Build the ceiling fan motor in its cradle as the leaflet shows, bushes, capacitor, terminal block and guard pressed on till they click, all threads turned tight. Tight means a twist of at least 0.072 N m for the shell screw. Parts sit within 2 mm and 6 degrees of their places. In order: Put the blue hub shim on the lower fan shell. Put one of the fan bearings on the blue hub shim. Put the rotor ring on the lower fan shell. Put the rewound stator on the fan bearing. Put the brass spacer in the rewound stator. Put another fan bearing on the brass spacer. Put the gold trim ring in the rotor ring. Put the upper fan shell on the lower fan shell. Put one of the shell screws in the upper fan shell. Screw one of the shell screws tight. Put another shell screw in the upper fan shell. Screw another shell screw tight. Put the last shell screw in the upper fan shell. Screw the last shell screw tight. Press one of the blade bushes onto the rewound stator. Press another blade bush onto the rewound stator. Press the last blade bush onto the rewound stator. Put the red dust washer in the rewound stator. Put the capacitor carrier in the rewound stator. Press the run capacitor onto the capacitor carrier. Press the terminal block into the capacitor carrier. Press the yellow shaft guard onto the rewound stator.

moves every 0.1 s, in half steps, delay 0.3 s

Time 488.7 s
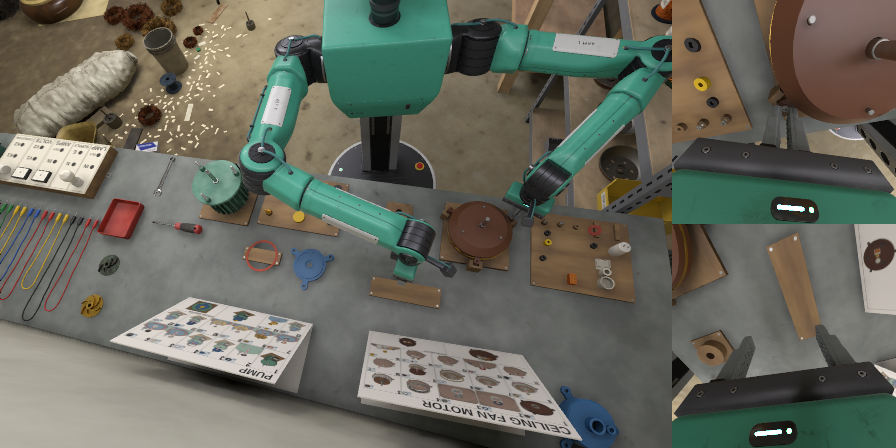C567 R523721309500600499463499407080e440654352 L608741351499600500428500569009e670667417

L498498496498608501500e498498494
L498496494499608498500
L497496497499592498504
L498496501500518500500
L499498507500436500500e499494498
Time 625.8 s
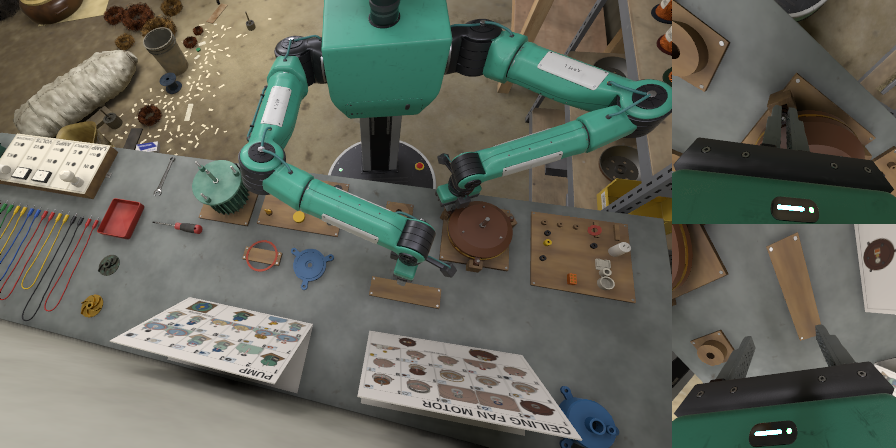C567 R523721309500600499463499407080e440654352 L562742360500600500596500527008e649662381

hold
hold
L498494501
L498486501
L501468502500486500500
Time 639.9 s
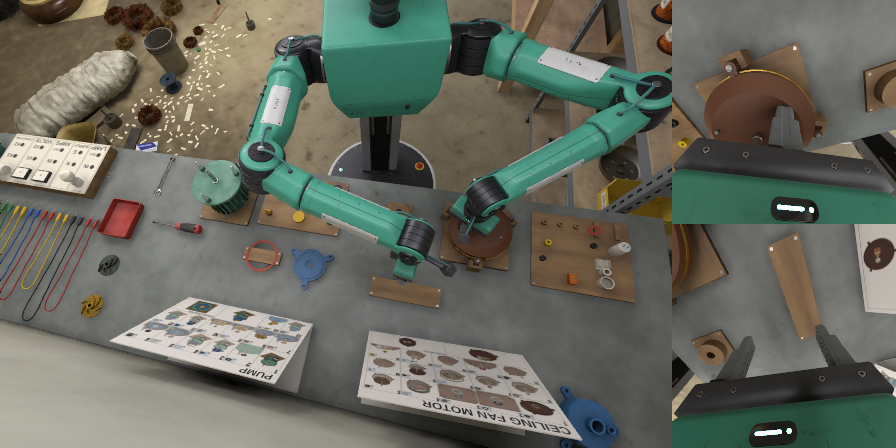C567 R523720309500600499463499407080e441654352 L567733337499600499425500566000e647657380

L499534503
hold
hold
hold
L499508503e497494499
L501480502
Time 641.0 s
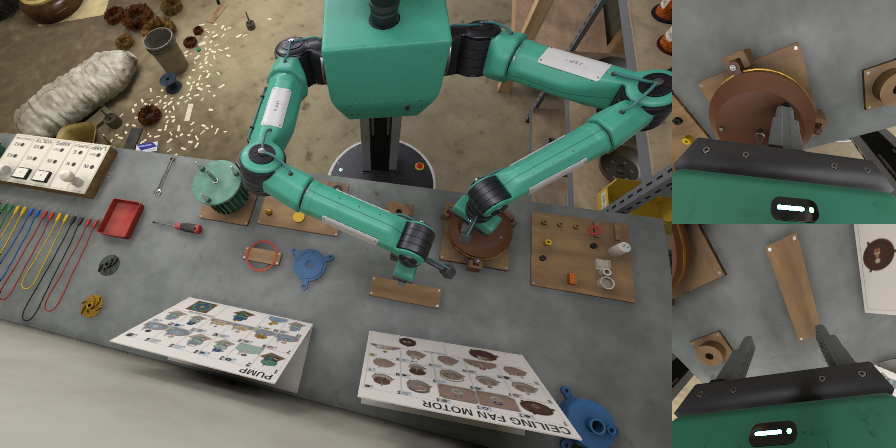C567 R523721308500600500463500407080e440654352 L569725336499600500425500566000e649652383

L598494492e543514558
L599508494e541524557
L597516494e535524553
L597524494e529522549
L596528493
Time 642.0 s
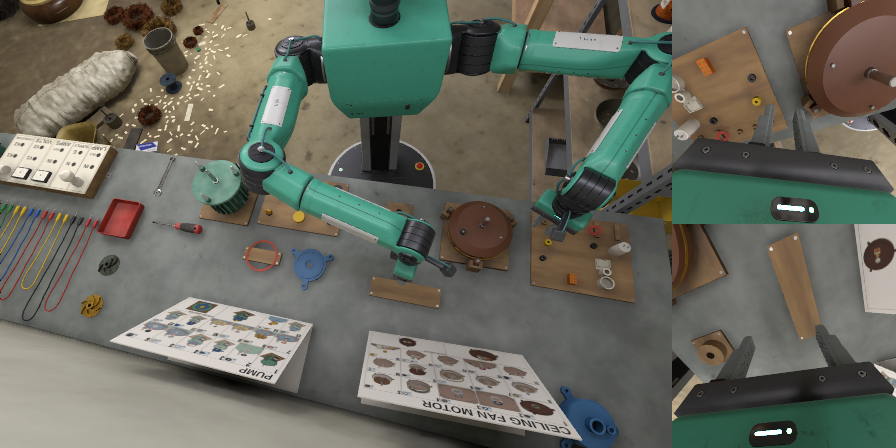C567 R523721309500600499463499407080e440654352 L620724333499600500426499567025e669662414

L591544495
L589544496e503508507
L586546495e501504502
L578544496
L566540497
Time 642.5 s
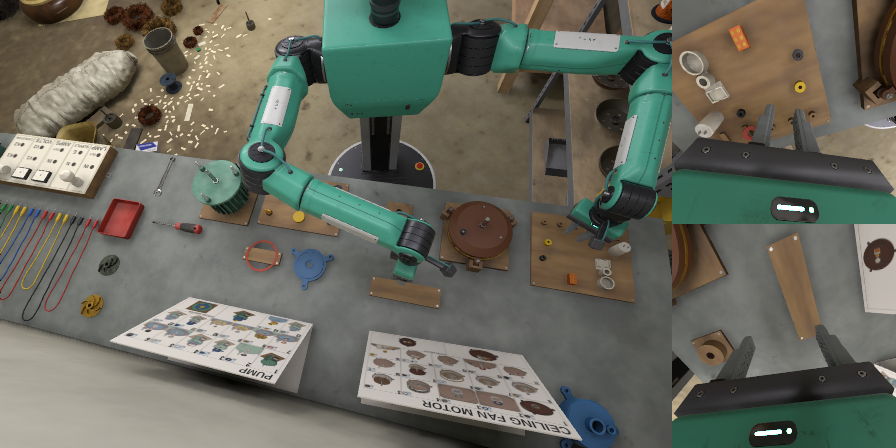C567 R523721309500600499463499407080e440654352 L646736332499600500426499567025e672666420

L547532498
L530524499
L513510501
L503500501
hold
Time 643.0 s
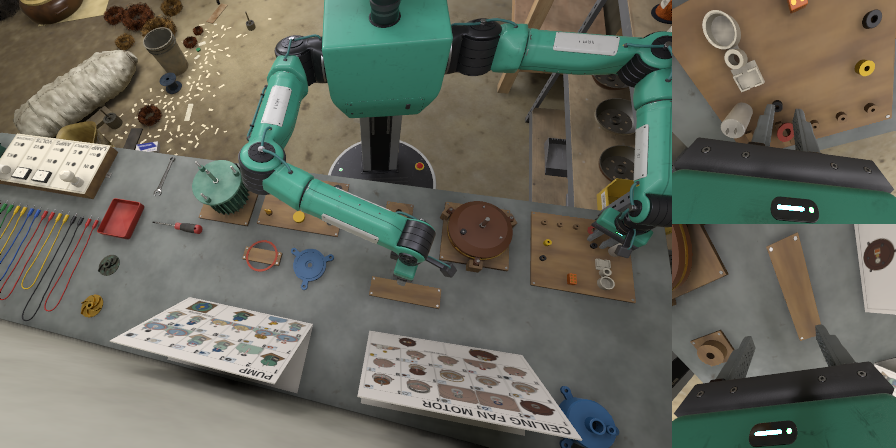C567 R523721309500600499463499407080e440654352 L664747331499600500425500567025e672668420

hold
L496510502
L496522502502500499500
L499524503
L499520503
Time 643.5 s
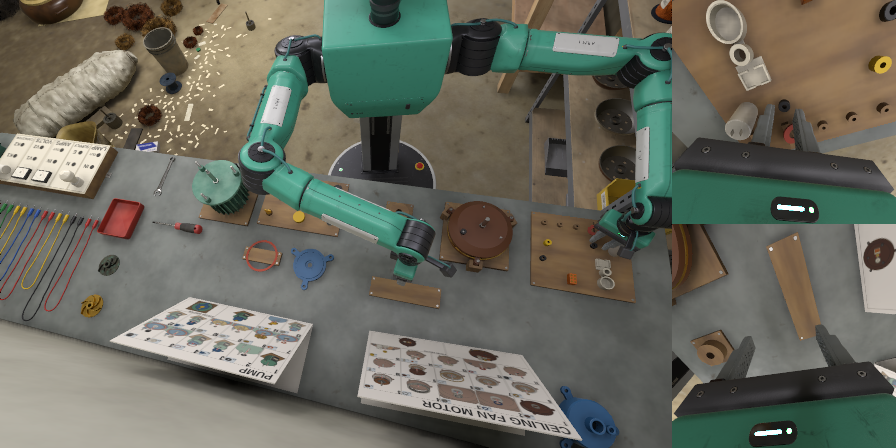C567 R523721309500600499463499407080e440654352 L665749330499600499425500567025e672669420

L497512503
hold
hold
L498496501499500498475
hold
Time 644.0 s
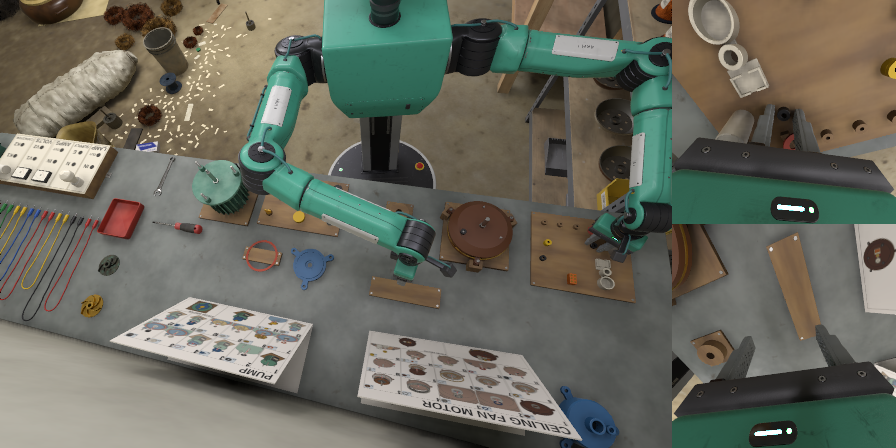C567 R523721309500600499463499407080e440654352 L665754330500600500425500567025e671670418

hold
L499498503
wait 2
L499486503
L494472502
L467452503
L434440503500502500500
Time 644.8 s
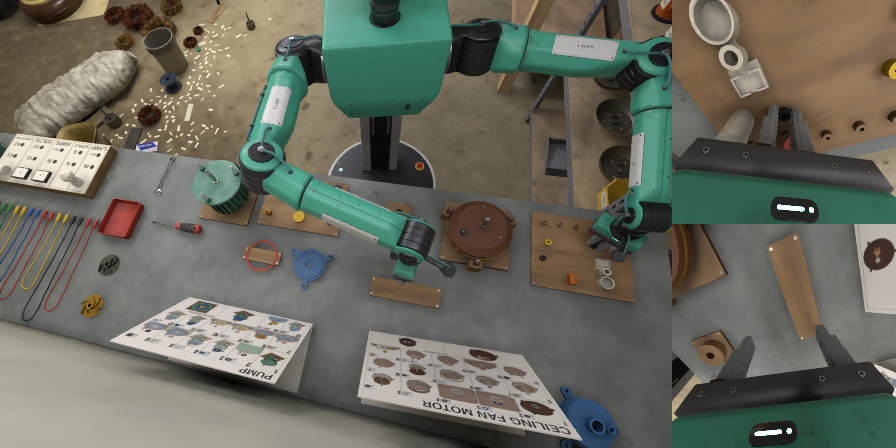C567 R523721309500600499463499407080e440654352 L665754330500600500425500567016e671669419

L415442503500504500500
L406452504e493480483
L405458505501504502500
L405462505
L401466506501504502500
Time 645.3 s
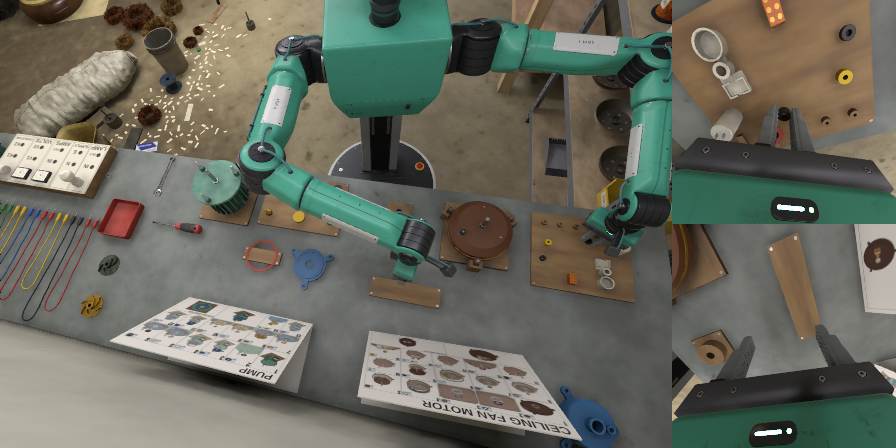C567 R523721309500600499463499407080e440654352 L653743331501600500426501568016e671668420

L400466504500504500500
L400468504500504500500
L400470504e478480453
L399476507500504500500e475476450
L398480505e471478445
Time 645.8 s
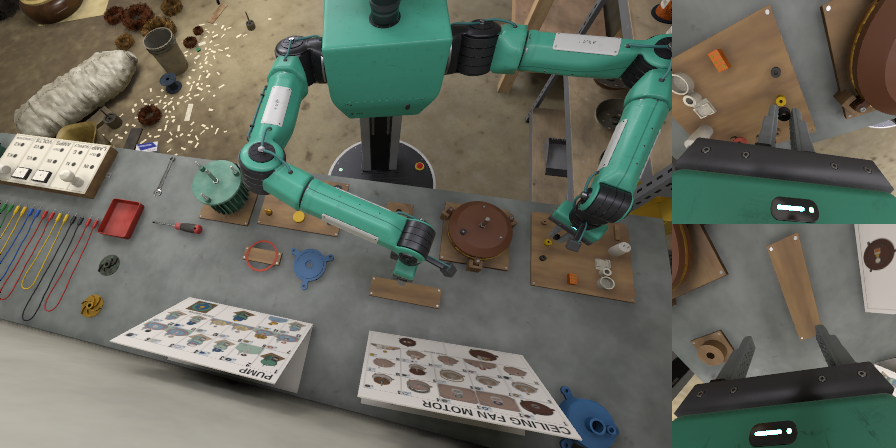C567 R523721309500600499463499407080e440654352 L624732331500600500429500570016e668663410

L400492504501502502500e467486442
L411506504501502502500e466488445
L446512505
L482510503
hold
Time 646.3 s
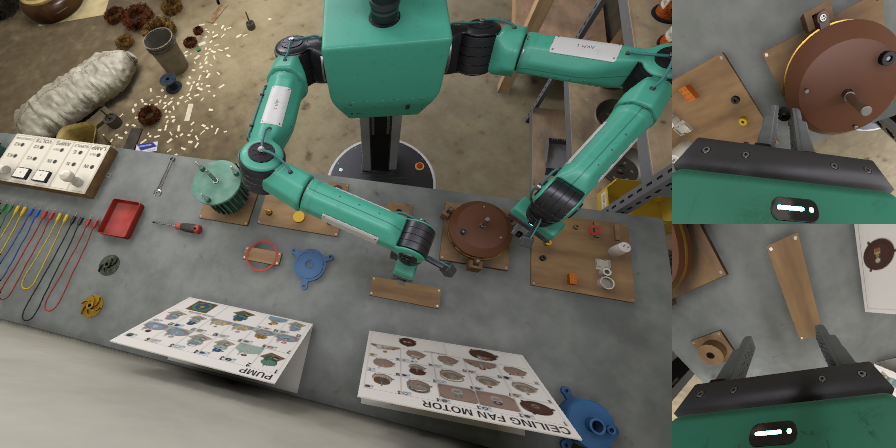C567 R523721309500600499463499407080e440654352 L597728332500600500431500572016e660657396

L499500503
hold
hold
L498506501
L499514503
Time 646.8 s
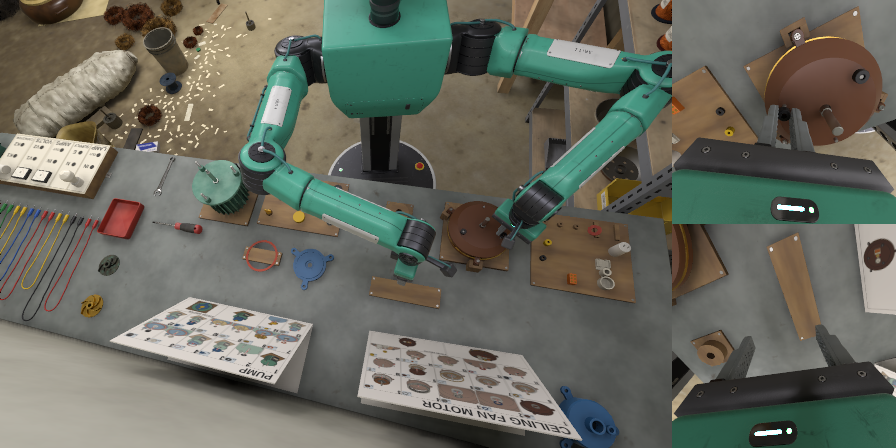C567 R523721309500600499463499407080e440654352 L593730332500600500431500573016e659658395

L499512503
L498506501
L498502501
L499504503
L499504503
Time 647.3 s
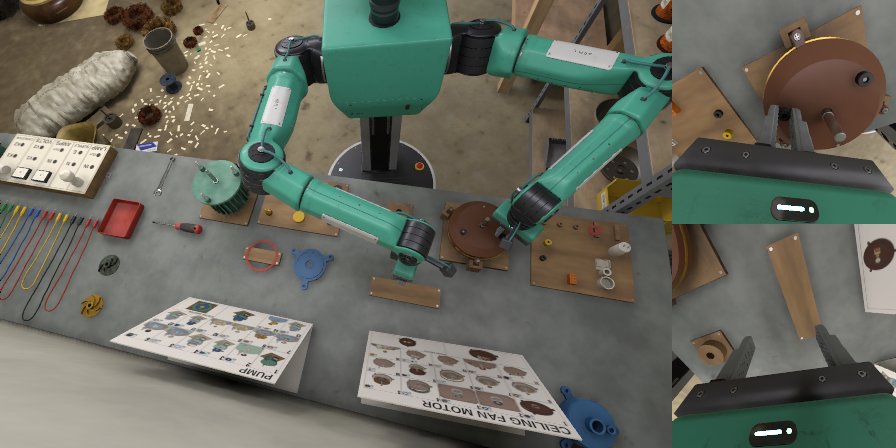C567 R523721309500600499463499407080e440654352 L593733332500600500431500573016e659659394

L498506501
hold
L498500501497500499510
L498498501497500499507
hold
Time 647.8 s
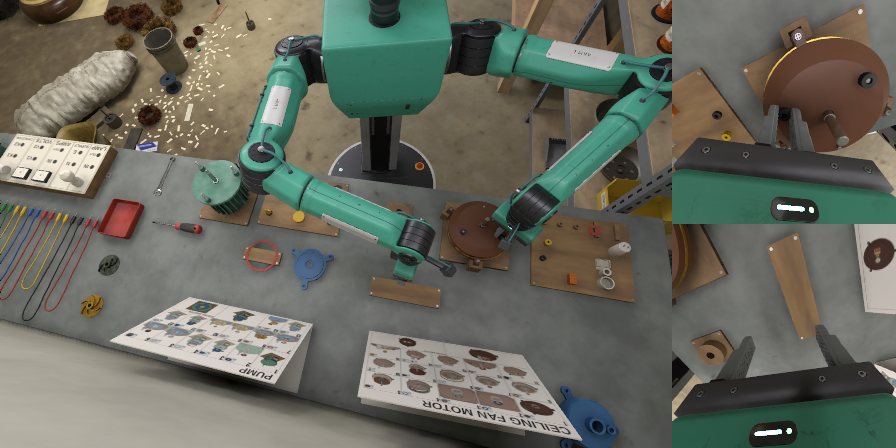C567 R523721309500600499463499407080e440654352 L593734332500600500431500573016e659659394

hold
L497496503
L497486503
L499476503
hold
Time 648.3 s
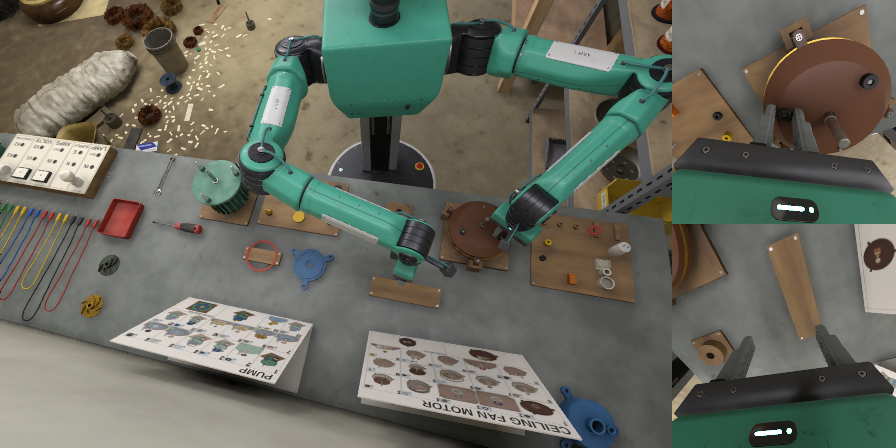C567 R523721309500600499463499407080e440654352 L593734332500600499431501573023e659659394

hold
hold
L498498501500500500477
hold
hold
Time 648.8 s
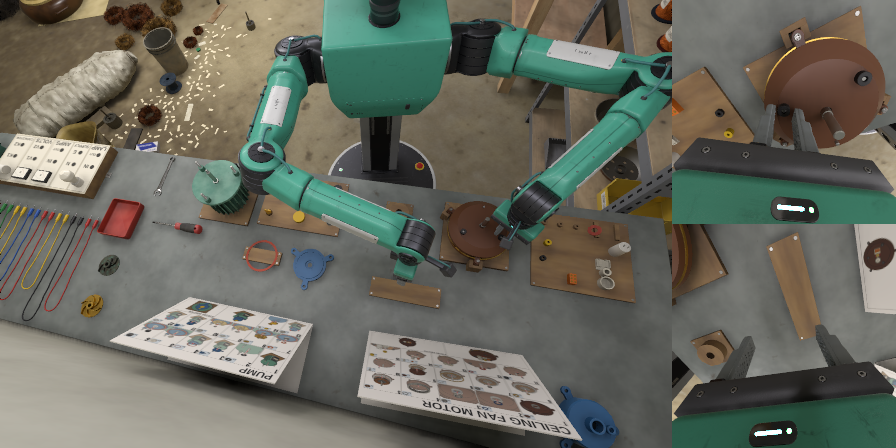C567 R523721309500600499463499407080e440654352 L593732332500600499431501573023e659658394

hold
L499500503
L499506503
L497510503
L496514502
L498522501
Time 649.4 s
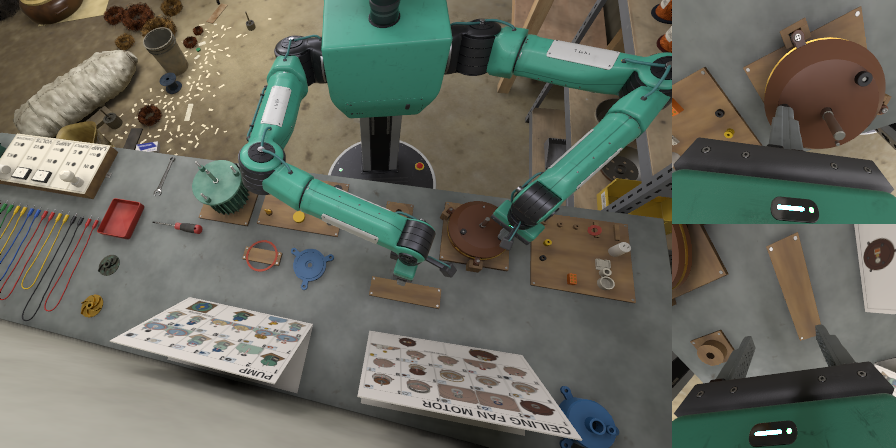C567 R523721309500600499463499407080e440654352 L593732332500600499431500573000e659659394

L498530501
L498534501
hold
hold
hold
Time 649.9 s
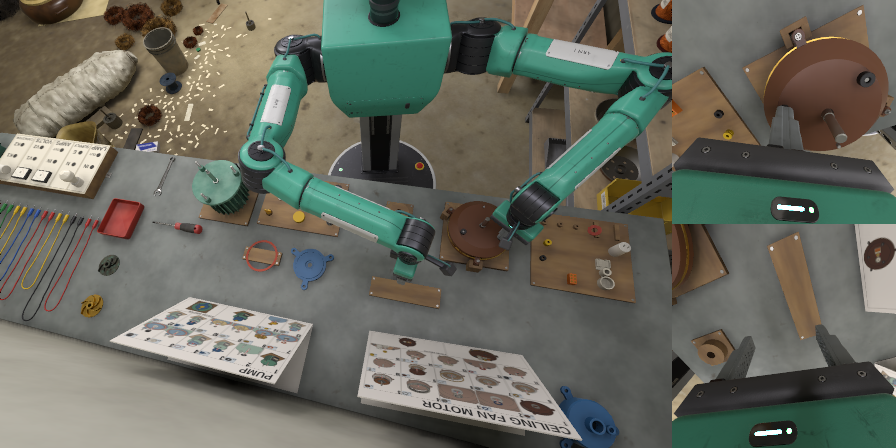C567 R523720309500600499463499407080e441654352 L593733332500600499431501572000e659659394

hold
L499508503
L503482503
L518452497e505484513
L536434492e512478523
